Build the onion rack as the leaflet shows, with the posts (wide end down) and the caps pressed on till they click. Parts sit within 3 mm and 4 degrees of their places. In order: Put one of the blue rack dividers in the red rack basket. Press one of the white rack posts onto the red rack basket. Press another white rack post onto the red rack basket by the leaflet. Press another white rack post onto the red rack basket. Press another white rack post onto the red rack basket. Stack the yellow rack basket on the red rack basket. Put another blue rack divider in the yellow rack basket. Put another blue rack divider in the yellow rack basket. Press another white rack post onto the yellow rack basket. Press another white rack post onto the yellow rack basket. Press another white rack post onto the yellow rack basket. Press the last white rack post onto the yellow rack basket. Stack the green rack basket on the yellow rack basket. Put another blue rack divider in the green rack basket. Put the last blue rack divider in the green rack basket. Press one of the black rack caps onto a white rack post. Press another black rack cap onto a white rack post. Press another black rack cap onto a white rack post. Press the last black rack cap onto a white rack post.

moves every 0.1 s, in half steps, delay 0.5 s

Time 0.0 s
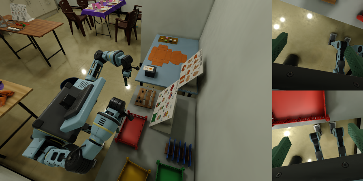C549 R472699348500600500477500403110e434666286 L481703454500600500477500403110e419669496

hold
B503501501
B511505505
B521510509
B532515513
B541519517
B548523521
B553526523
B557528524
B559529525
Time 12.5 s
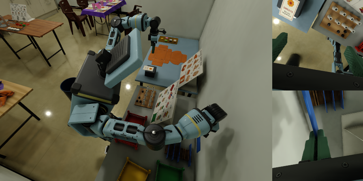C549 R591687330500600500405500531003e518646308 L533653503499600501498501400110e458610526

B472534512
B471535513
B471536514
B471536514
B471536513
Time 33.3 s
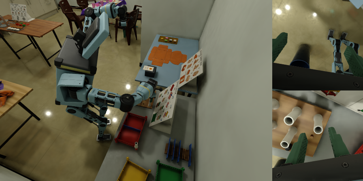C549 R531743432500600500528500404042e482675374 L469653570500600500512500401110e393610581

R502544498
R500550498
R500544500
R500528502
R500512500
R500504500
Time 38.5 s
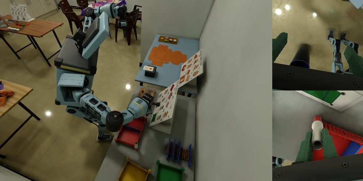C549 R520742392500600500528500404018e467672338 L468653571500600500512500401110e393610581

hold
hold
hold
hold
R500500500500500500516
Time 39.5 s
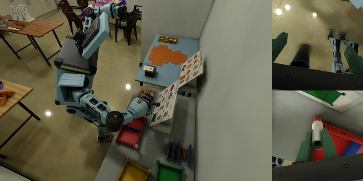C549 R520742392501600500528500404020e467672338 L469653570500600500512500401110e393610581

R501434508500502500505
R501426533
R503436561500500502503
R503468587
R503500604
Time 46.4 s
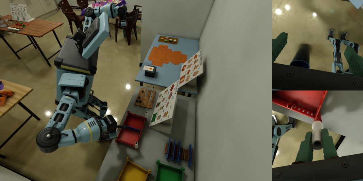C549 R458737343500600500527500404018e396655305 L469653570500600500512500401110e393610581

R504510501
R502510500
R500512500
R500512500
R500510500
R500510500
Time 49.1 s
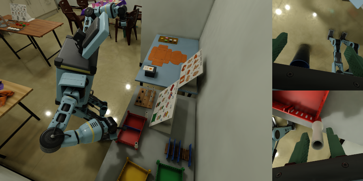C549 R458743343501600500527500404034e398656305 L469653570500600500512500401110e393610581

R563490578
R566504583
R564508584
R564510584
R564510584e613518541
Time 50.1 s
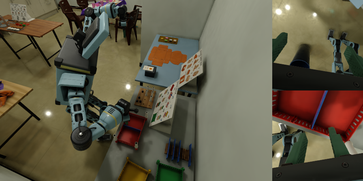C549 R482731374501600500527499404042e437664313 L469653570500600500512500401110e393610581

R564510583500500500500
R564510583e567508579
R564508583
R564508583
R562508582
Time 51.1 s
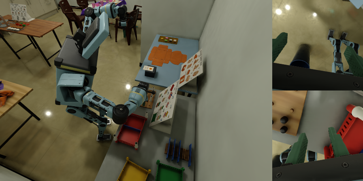C549 R516735420501600499527499404042e477672355 L469653570500600500512500401110e393610581

R540524546
R522526526
R509522509
R504512501
hold
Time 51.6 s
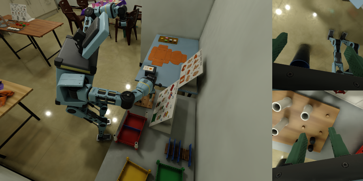C549 R532739442500600499527499404042e483674384 L469653571500600500512500401110e393610581

R500500500500498500500
hold
hold
R500520498
R500540498502502500500
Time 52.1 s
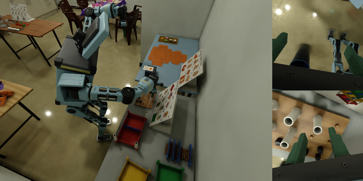C549 R535743446501600500527499404042e483676390 L469653570500600500512500401110e393610581

R500552500
R502550500500500500500
R500538500
R500522500
hold
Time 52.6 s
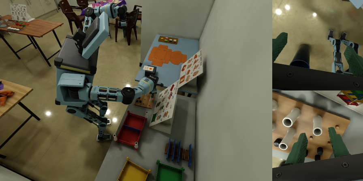C549 R535747446500600500527500404042e483678391 L469653570500600500512500401110e393610581

hold
hold
R500500498500500500460
R500502500500500500460
R500502500500500500464
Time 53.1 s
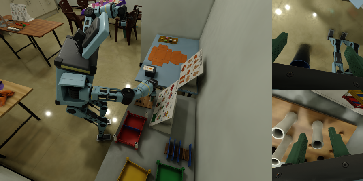C549 R535756446500600500528500404042e481683394 L469653570500600500512500401110e393610581

hold
hold
hold
hold
hold
R494474497
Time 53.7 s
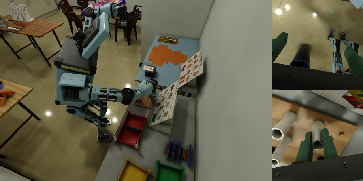C549 R535756446500600500528500404018e481683394 L469653570500600500512500401110e393610581

R485450490
R463444474
R440454459
R427466449
R423474446
R421480446
R421480446
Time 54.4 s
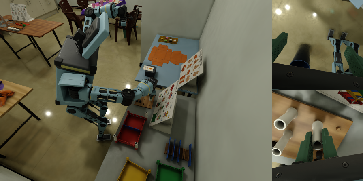C549 R532748443501600500528500404018e482679385 L469653571500600500512500401110e393610581

R421482446
R423482446
R421482446
R421482446e462482432
R421482446
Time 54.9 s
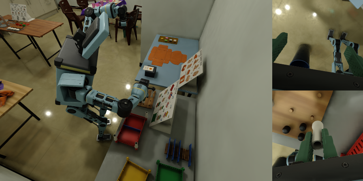C549 R511740428501600500528500404018e478675359 L469653571500600500512500401110e393610581

R425486448
R438498456
R454510469500500500500
R474516484
R491516495
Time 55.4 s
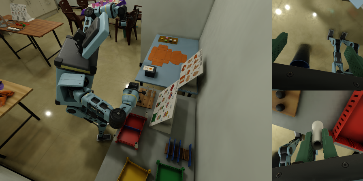C549 R490735413501600500528500404018e468671340 L469653570500600500512500401110e393610581

R500510498
hold
hold
hold
R500502500
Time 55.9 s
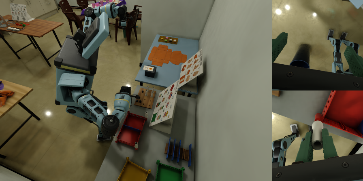C549 R480737406501600500528500404018e461672332 L469653570500600500512500401110e393610581

R502504498500500502500
R503506496
R502510498
R500512500
R500512500
R500510500
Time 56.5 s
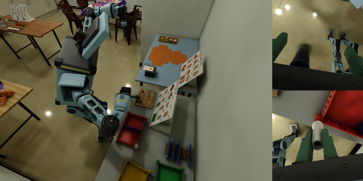C549 R480738406501600500527500404018e461672332 L469653570500600500512500401110e393610581

R500510500
R500512500
R500512500
R500512500
R500514500
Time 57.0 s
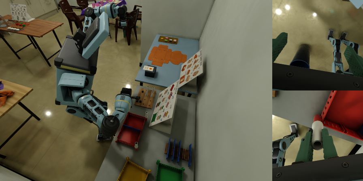C549 R480741405500600500528500404018e461674332 L469653570500600500512500401110e393610581

R500520500
R500524500
R502500498
hold
R502500500
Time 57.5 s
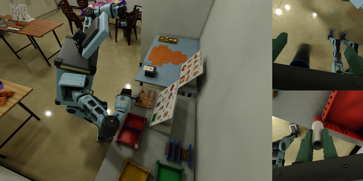C549 R480742405501600500528500404018e461674332 L468653571500600500512500401110e393610581

hold
hold
hold
R498500500500500500517
hold
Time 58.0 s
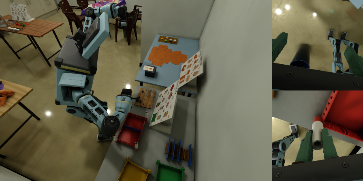C549 R481742405501600500527500404018e461675332 L469653570500600500512500401110e393610581

hold
hold
R500486500
R502458500
R504438488500502500504
R508434461500508500500
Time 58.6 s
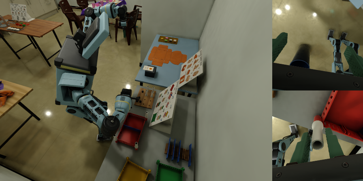C549 R480742405501600500528500404034e461675332 L469653570500600500512500401110e393610581

R510448433500514502505
R515472413500518502500
R517492401500520500500
R517500397500520500500
R517502399500518500500
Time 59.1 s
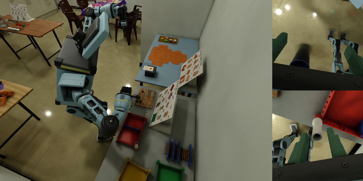C549 R481733403501600500526500404038e459669328 L469653571500600500512500401110e393610581

R519504400498518500500
R517504397498520500500
R517502399500520500500
R517502399500518500500
R517504399498518500500
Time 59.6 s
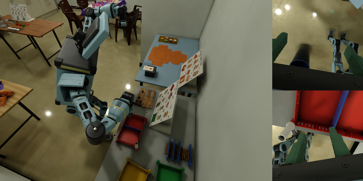C549 R486727379500600500509500400044e440665315 L469653570500600500512500401110e393610581

R517504399498520500500
R517502397500520500500
R517502397500518500500
R517504399498518500500
R517506399498520500500
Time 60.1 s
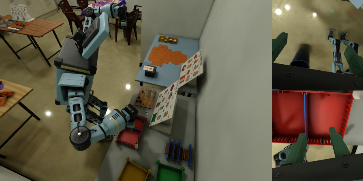C549 R491728352500600500492500400044e427662309 L469653570500600500512500401110e393610581

R517508399500520500500
R517514401500518500500
R517524403498518500500
R512534419498518500500
R508542445498514500500e523504506
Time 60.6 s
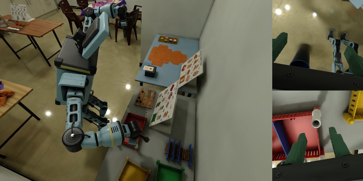C549 R496729324500600500474500403044e422661308 L469653570500600500512500401110e393610581

R505540468498508500500
R506526489
R500518498
hold
R500502500
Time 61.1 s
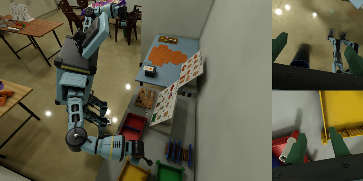C549 R500736300499600501457500410044e427663309 L469653570500600500512500401110e393610581

hold
hold
R500520502500502498500
R499542504
R499558504
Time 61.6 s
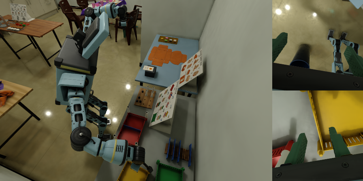C549 R501741297500600500455500410044e429664310 L469653570500600500512500401110e393610581

R498564502
R498564500
R500556500
R500540500
R500522500
R500510500
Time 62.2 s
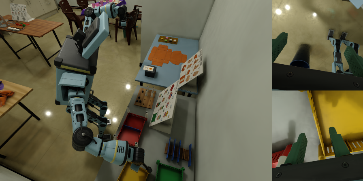C549 R501751298500600500455500411044e432667311 L469653570500600500512500401110e393610581

hold
hold
R500500500500500500460
R500500500500500500460
R500502500500500500462
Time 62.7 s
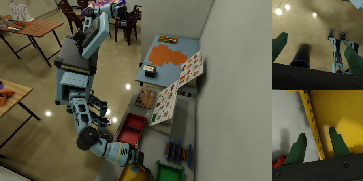C549 R501762298500600500455501411044e435670313 L469653570500600500512500401110e393610581

hold
hold
hold
hold
hold
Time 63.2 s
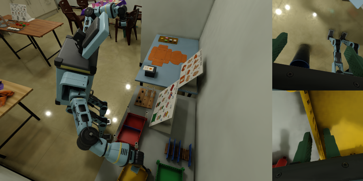C549 R501762298501600500455501411009e435671313 L469653570500600500512500401110e393610581

R500468502
R499434504500498500500
R498410512
R496400526500498500500
R494404542500496500500
R489412557500496502500
R487428573500496502500
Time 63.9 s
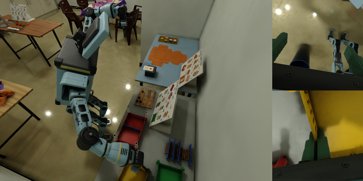C549 R501758298501600501455501411003e432668311 L469653570500600500512500401110e393610581

R487440585500496502500
R486454595500496502500
R483468601500494502500
R480478604
R482480606500496500500
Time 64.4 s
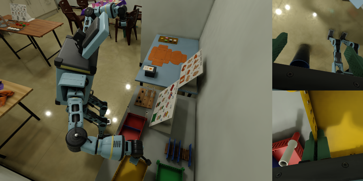C549 R499733308501600500457501410003e423661308 L469653570500600500512500401110e393610581

R482482606500496500500
R482482606500494502500
R480482606500494502500e541500510
R482480606
R482480605500496502500
